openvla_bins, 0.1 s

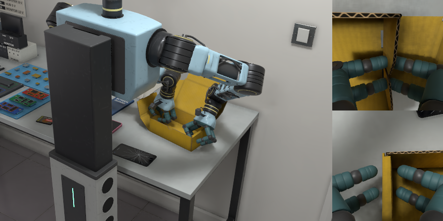R 108 131 1715, -44 89 -10, -77 -31 56, 24, tips 19 -20 109, 19 20 109, -19 20 109, -19 -20 109. L -24 42 1864, -20 78 60, -74 -51 43, 0, tips 19 7 107, 19 -6 106, -19 -6 106, -19 7 106. Base. Camera 986, 5 -87 -50

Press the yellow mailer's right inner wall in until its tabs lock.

128 128 128 128 128 128 55 128 128 128 128 128 128 128 128 128 128 128 128 128 128 128 128 128 128 1 128 128 128 128 128 128 128 128 128 128 128 128 128 128 128
